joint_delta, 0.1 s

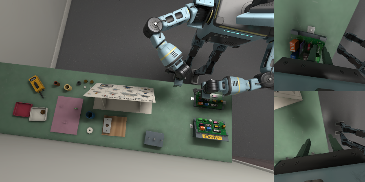R joints 126 54 -115 113 -86 76 140, 446 -273 120, 0 -1 -100, -99 -12 0, 60. L joints 98 1 -93 77 -101 85 -7, 467 -60 40, 0 1 -100, -99 -11 0, 19. Torso joints 464. Base. Camera 846 -455 1302, -22 -5 -97, -24 97 0

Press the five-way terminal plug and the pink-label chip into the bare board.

L513503510509511513503499 B500500500
